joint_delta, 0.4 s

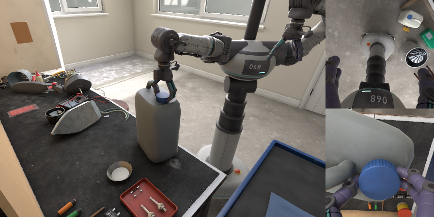R joints 106 3 -95 58 -102 101 64, 366 -405 254, 0 0 -100, 60 80 0, 37, tips 0 -25 95, 8 22 95, -8 24 96. L joints 135 9 84 79 134 100 -18, 276 -2 360, 0 0 -100, 0 -100 0, 83, tips 0 50 96, 8 -49 97, -8 -49 97. Torso joints 247. Camera 891 -415 528, -85 2 -52, 1 100 2

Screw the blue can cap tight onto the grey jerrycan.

R502500502499494502462487t500504499i500496500m500496500 L500499500498500501500500
